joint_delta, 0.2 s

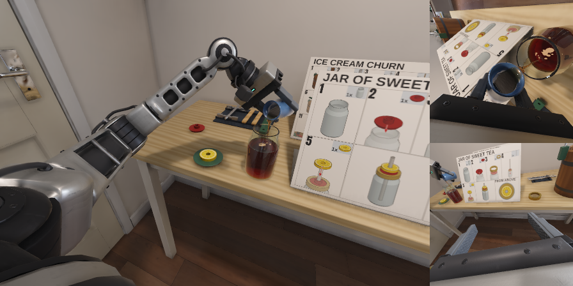R joints -30 42 79 138 -70 80 -20, 291 -357 173, 79 47 -39, 52 -85 3, 110. L joints 67 47 -38 93 -89 75 -132, 553 176 172, 44 -65 -62, 2 70 -72, 49. Torso joints 237. Base. Head 38 33. Camera 110 55 351, 66 52 -54, 62 -79 0

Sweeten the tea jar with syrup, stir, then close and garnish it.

L500500500500500500500494
